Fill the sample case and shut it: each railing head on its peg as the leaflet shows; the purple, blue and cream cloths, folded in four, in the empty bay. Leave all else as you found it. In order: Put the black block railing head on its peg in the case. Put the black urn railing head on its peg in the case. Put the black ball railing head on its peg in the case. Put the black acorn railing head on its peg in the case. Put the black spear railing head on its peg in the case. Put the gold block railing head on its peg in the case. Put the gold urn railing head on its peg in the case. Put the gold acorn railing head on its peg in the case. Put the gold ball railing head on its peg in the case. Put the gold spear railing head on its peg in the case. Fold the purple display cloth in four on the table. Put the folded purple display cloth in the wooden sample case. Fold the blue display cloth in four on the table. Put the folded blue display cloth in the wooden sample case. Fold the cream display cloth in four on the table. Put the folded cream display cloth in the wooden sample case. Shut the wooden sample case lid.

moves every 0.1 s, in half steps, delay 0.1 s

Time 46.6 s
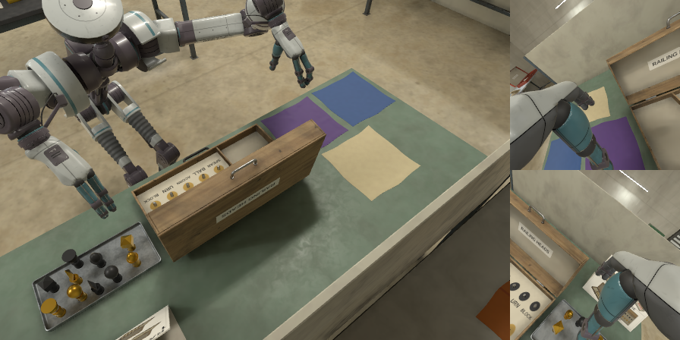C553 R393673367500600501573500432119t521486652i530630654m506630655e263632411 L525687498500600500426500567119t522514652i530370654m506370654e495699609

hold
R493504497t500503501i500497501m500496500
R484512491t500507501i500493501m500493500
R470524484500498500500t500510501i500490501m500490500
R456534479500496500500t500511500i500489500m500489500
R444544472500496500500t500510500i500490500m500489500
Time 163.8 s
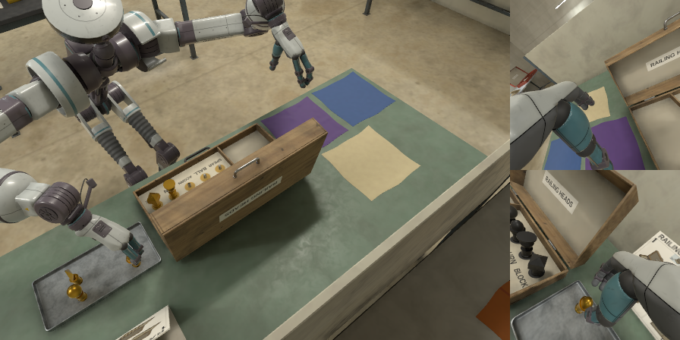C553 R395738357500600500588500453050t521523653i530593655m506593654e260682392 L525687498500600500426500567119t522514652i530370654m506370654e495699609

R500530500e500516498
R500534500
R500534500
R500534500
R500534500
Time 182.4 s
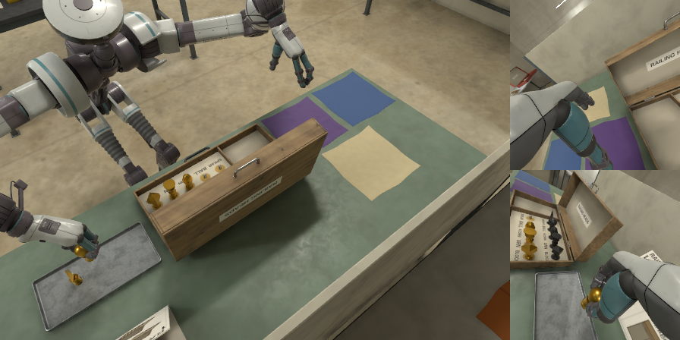C553 R374717352499600500599501489029t522533653i530581654m506583654e248683398 L525686498500600500426500567119t522514652i530370654m506370654e495699608

R562498580501496498500
R562498580
R562498580500496500500t502515497
R562496580
R562498580e540476487
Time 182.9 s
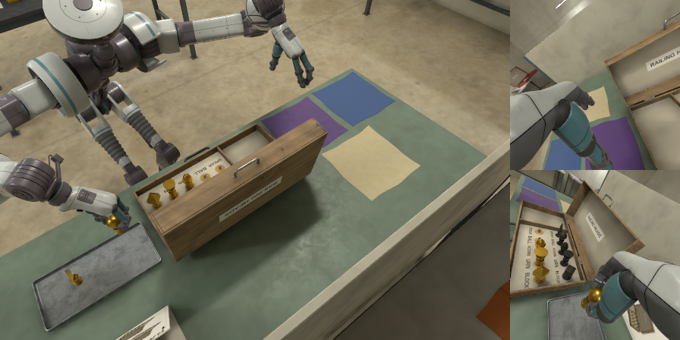C553 R391717373500600500600500491029t522533653i530581654m506583654e255677396 L525687498500600500426500567119t522514652i530370654m506370654e495699608

R562498580501498498500e544478486
R561498578501496498500e548472487
R563496578e555466487
R564498580500496500500e563464487
R566498579e565464489
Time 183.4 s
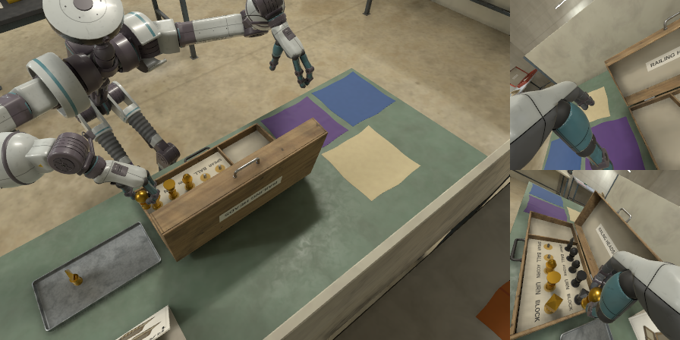C553 R407717395500600500600500493029t522533653i530581654m506583654e268669392 L525687498500600500426500567119t522514652i530370654m506370654e495699608

R563498578
R563498578502498500500
R563496578501496498500
R561498578500496498500e578468498
R563498578
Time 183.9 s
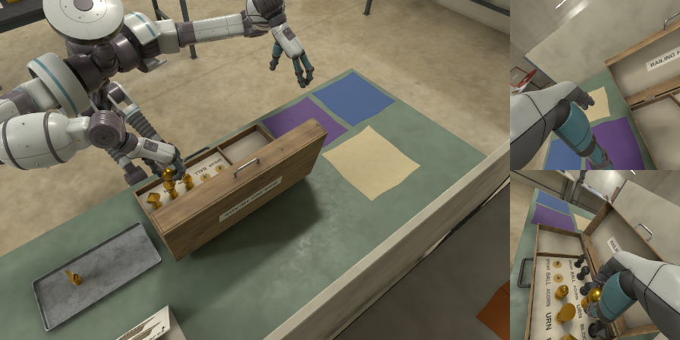C553 R425717416500600500600500496029t522533653i530581654m506583654e288658390 L525687498500600500426500567119t522514652i530370654m506370654e495699608

R563500578500498500500
R563500578500496500500
R560506574e584476509
R543538554501498498500
R523570530
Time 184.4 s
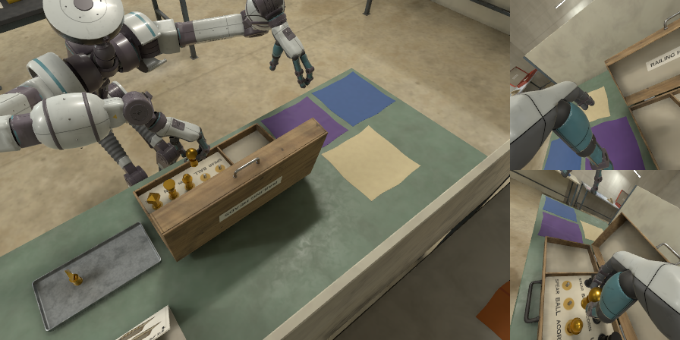C553 R442718437499600500600501498029t522533653i530581654m506583654e311649392 L526687499500600500426500567119t522514652i530370654m506370654e495699608

R506580509
R500568502
R498552500e508526490
R498534500e504524491
R498516500e501512496
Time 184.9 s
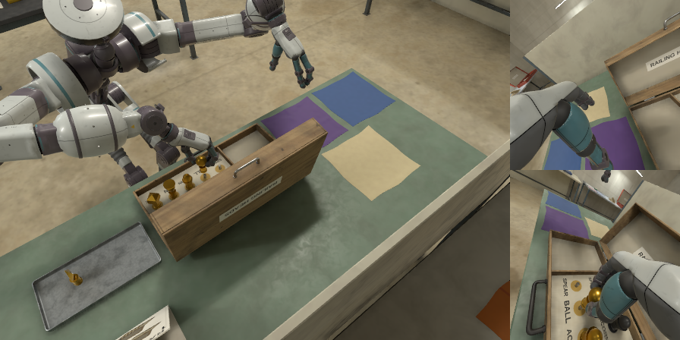C553 R445736441500600500600500499029t522533653i530581654m506583654e319654391 L525687498500600500426500568119t522514652i530370654m506370654e495699608

hold
hold
hold
R500500498498500500500
R500504498496500499500
R500504500
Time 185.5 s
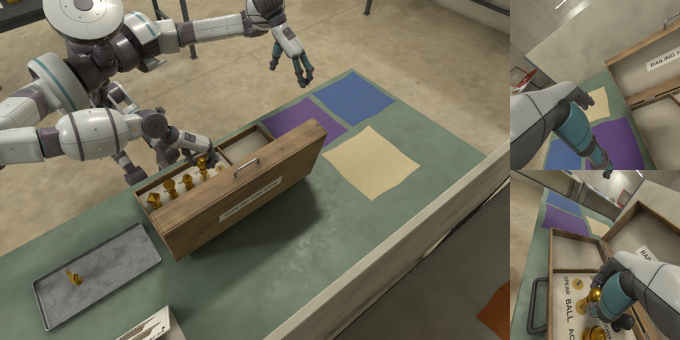C553 R445738441500600500600500499029t522533653i530581654m506583654e319656390 L525687498500600500426500567119t522514652i530370654m506370654e495699608

R499506502498500500500
R498508500
R500512500
R500514500
R500516500
